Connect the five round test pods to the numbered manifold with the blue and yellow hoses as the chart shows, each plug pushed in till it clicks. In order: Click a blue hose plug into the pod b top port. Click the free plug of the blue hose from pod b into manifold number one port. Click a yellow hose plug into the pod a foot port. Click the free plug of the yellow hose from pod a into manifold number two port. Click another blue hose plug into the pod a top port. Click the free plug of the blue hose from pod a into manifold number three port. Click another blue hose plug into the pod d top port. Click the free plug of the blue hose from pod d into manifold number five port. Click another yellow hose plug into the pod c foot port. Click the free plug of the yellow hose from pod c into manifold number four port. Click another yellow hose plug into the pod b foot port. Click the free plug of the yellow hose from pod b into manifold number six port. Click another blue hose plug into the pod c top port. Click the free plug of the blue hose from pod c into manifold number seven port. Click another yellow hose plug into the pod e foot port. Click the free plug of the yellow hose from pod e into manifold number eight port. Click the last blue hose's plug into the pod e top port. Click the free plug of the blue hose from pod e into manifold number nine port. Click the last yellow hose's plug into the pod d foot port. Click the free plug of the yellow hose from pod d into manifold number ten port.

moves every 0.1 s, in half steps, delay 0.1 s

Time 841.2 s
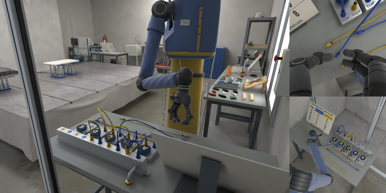C520 R550620476489598482456511589025t500476659i515523660m485523660e502595594

R521554488516534505500
R513556494513532506500
R508550497508524506500
R504536501
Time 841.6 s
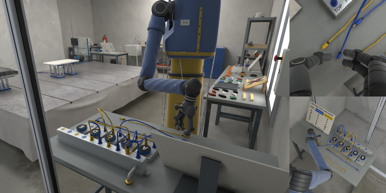C520 R553632474482598495477501597025t500476659i515523660m485523660e504592585

R503520501
R503506501500500500500
R503500501
hold
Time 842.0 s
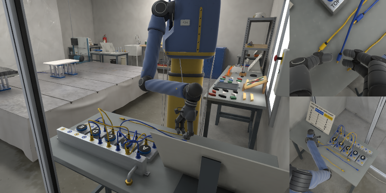C520 R553635474482598496478500598025t500476659i515523660m485523660e506592585

hold
R500506506501510496500
R498518511502520493500
R497524516501526491500
R496524514502524493500
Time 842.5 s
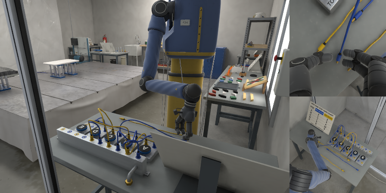C520 R553638476485599498487500599025t500476659i515523660m485523660e508594588

R499530511501516496500
R501534504
R503528501
R503518501
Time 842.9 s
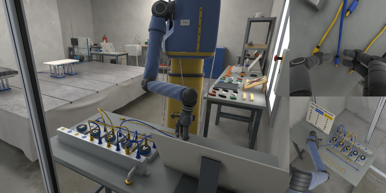C520 R552645477488599500496500600025t500476659i515523660m485523660e512596591

hold
hold
hold
R503498501t500505500i500495500m500495500
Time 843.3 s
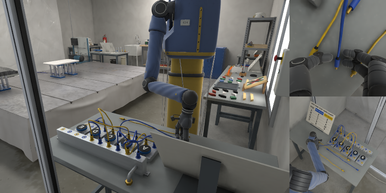C520 R552646477488599500496500600025t500476659i515523660m485523660e513596591

hold
Ri500495500m500495500
Rt500503500i500495500m500495500
Rt500503500i500495500m500495500
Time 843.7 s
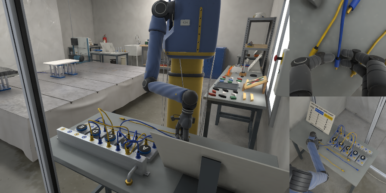C520 R553647477488599500496500600014t500481659i515517660m485517660e513596591

Rt500503500i500495500m500495500
Rt500504500i500495500m500495500
Rt500499500i500495500m500501500
Ri500495500m500501500
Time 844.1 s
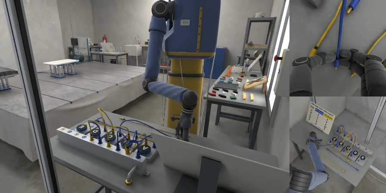C520 R553647477488599500496500600008t500483660i515512661m485514661e513596591

Ri500494499
Ri500494499
Ri500495500
Rt500502499i500500499m500499499
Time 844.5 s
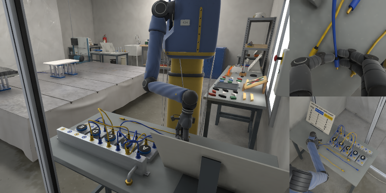C520 R553647477488599500496500600007t500481659i515506660m485515661e513596591

Rt500505498i500499499m500497499
Rt500506497i500498498m500496498
hold
R499490503m500496498
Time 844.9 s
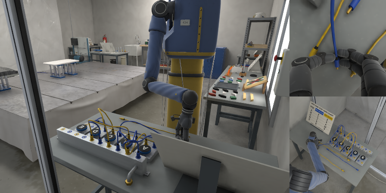C520 R553647477488599500496500600005t500483659i515507660m485514660e513596591

R495476504498498501500t500505498
R489460504494490502500
R485452505488478502500i500496498
R484448508482472504500t500505497m500495498
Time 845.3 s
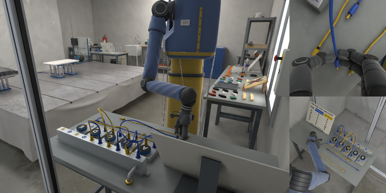C520 R550640477487599494489504599005t500483659i515507660m485514660e507596593

R480448511481470506500t500506497i500495498
R479448512479468507500t500507496m500494497
R475450513478468510500t500508496i500494497
R474452515478468510500m500493497
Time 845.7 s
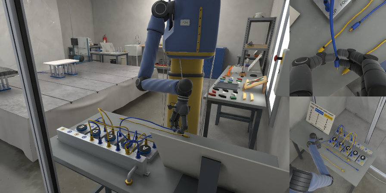C520 R546630479486596477466517593004t500483659i515506660m485514660e497596601

R470450517479468512500t500509496i500493497
R467452522479470512500t500509495
R463452523477472512500m500492497
R458456527477470512500t500509495
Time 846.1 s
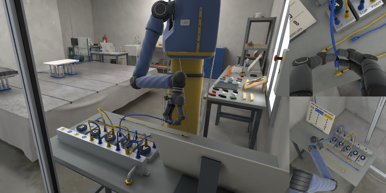C520 R538620482485590459446527580003t500484659i515506660m485514660e486595613

R453460529475470515500
R451466531477474514500
R456472532479478513500
R456476532480480511500i500493496e586536635
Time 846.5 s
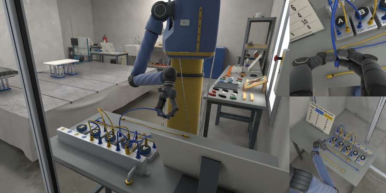C520 R528612488487581443429532562003t500484659i515506660m485513660e485598634

R453478531480480511500e624538646
R450482534480480511500e641530640
R450484534479482512500e635516617
R448486534480484509500e606506595
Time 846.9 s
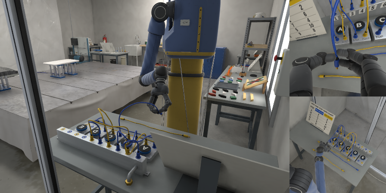C520 R518608493491572431418534547003t500484659i515505660m485513660e511604660

R450486534482484508500e541494573
R446484533482484508500e485486562
R434482537479482507500e441476569
R418474545475476506500
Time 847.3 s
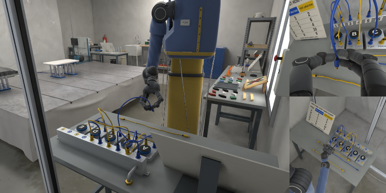C520 R507604500496562422412534532003t500484659i515505659m485513660e512602674

R407468551474474505500
R405468549474476505500
R400468547475476502500
R400468542477478501500
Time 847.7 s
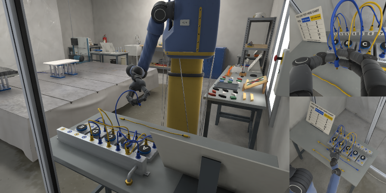C520 R487598509508548412407535510003t500484659i515505659m485513660e490591691

R396472535477482501500
R394478530479484501500
R389484521479486501500
R390492512482488502500
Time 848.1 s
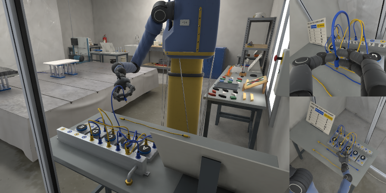C520 R465593515520535408407535493003t500484659i515505659m485513660e475581699

R390504499482492502500
R393510490484494503500
R396518478485498507500
R401524468486502509500e462496458
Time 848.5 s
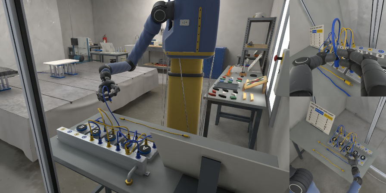C520 R443595513524524406406531484003t500484659i515505659m485513660e466578695

R409528455487504511500e458496451
R421530440487506513500e461500441
R444530422488510515500e484518427
R472530406489514517500e510536416
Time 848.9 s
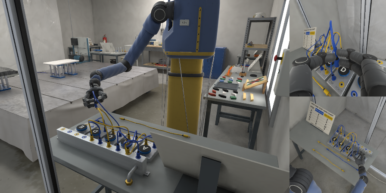C520 R425602501519517403404522485003t500484659i515505659m485513660e459579682

R493528399489516517500
R503528396489518518500
R503530398489520518500
R503528398490520520500
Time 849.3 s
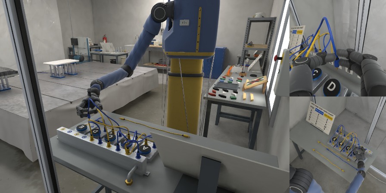C520 R423608479507510401401509494002t500484659i515505659m485513660e465588664

R503526408491518516500
R505520427495512510500
R504514450
R503504465501504502500
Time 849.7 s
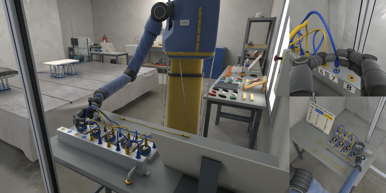C520 R423613463499505400400501501002t500484659i515505659m485513660e471593648

R503500484
hold
hold
hold
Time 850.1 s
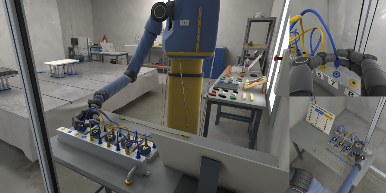C520 R423614461498505400400501502002t500484659i515505659m485513660e472593646

hold
R501502502507500496500
R499504504515502493500e480490503
R498504507518502492500
R500506506516500492500
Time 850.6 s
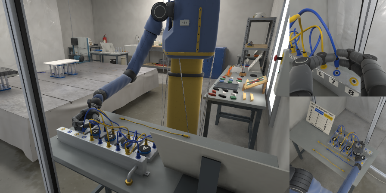C520 R423615461498512401400504503002t500484659i515505659m485513660e469592647

R501506502511500494500
R501506497
R504506494
R504504494
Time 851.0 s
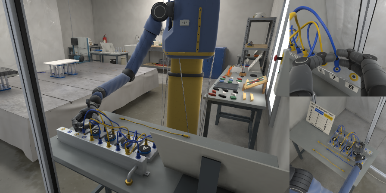C520 R422617461498518402400507503002t500484659i515505659m485513661e468591646

R503504497
R502504499
R502506499
R503504501
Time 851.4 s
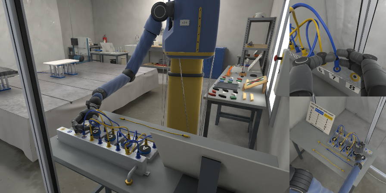C520 R422619460498518402400507503002t500484659i515504659m485513661e469591645

R503502501
hold
hold
R503504503
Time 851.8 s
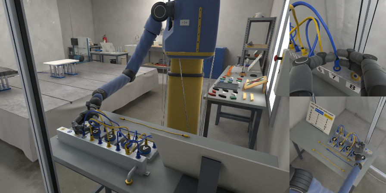C520 R422620460498518402400507503003t500484659i515505659m485514661e469591645

R502510506
R503514501
R504516499
R503514501
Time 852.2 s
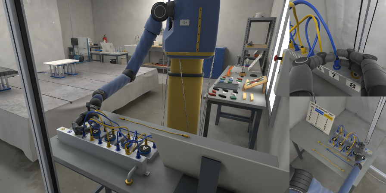C520 R422621460498518402400507503003t500484659i515505659m485514661e469592644

R503518508
R502520506
R503524501
hold
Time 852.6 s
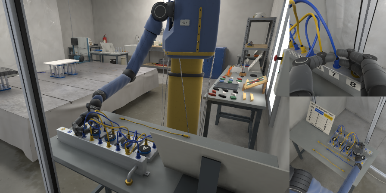C520 R422623460498518402400507503003t500484659i515504659m485513660e469592644

hold
R503506503
R503498503
R503494503
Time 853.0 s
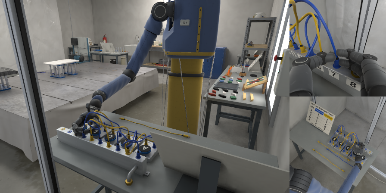C520 R422623460498519402400507503003t500484659i515504659m485513660e469592644

R503494503
R503496503
R503500503
hold
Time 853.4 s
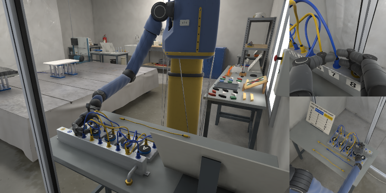C520 R422622460498518402400507503003t500484659i515505659m485513661e469592645

hold
Rt500508496i500496498m500493496
Rt500502498i500505500m500499498
Rt500495499i500514501m500506499
Rt500492500i500517501m500509499
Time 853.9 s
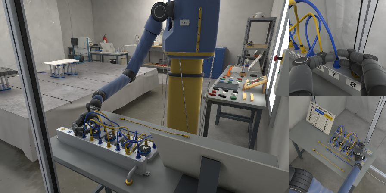C520 R422623460498518402400507503007t500483658i515510659m485515660e469592644

Rt500492501i500515501m500509500
Rt500494500i500508500m500505500
Rt500496500i500502500
hold
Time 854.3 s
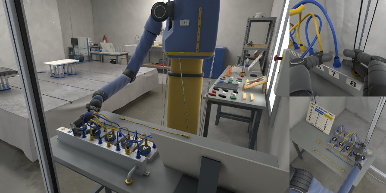C520 R422623460498518402400507503026t500475658i515523660m485523660e470592645

hold
R503496503
R502496506t500501500
R503496508
R501492516t500502500
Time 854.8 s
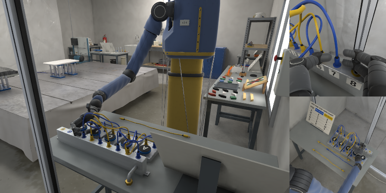C520 R422623461498518402400507503026t500474658i515522660m485523660e470592645

R501488529
R500484549501502504500
R499480566506506511500t500501500
R499476570509510520500e500492574
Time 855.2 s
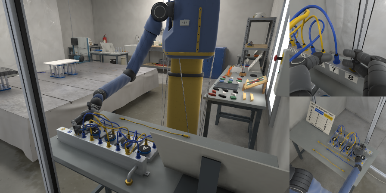C520 R422621468496519402400505505025t500475658i515522660m485523660e470592655

R497474565512514528500
R494476557515516531500
R492476551515516533500
R490476552516516535500
